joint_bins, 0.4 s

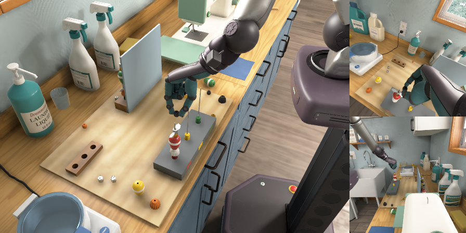R joints 13 28 53 126 74 -32 -39, 452 234 1086, 6 34 -94, 99 -17 0, 3, tips 15 33 124, 16 58 126, 6 44 66, -10 42 59, -22 41 54. Torso joints 815. Base. Camera 338 780 1608, 15 -70 -70, -98 -22 0

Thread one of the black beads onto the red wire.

121 135 126 125 123 121 133 0 128 128 128 128 128 128 128 128 128 128 128 128 128 128 128 128 128 128 128
